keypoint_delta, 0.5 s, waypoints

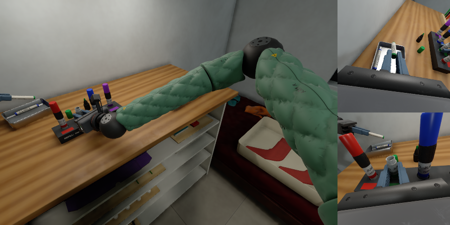R -355 381 503, -84 17 52, 52 0 85, 20. L -641 324 537, 53 45 72, 81 -1 -59, 12. Base. Camera 439, 0 59 81, 100 -1 0

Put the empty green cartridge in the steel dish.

R501501500509499517489499483 L493521497488493514507493499 B500500500
